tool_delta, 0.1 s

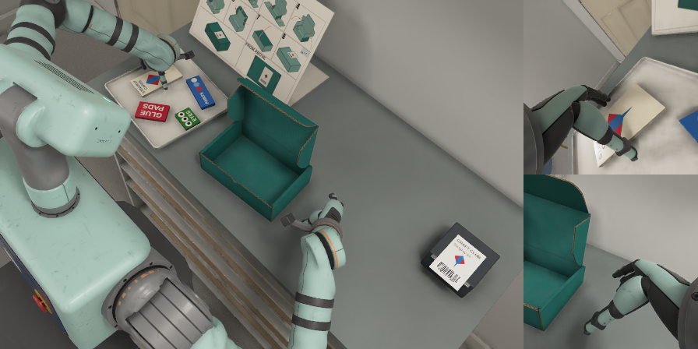R 162 985 524, -26 85 45, 71 -15 69, 61, tips 13 -10 103, 13 89 104, 5 37 62. L -261 1086 1005, 0 100 0, 60 0 -80, 81, tips 13 11 103, 18 -89 104, 4 -90 105. Base. Camera 1110, 3 85 53, 100 -4 0

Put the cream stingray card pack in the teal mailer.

R500500500500500500501t500501500i500500500m500500500 L500500509500500500500t500499500m500500500 B500500500
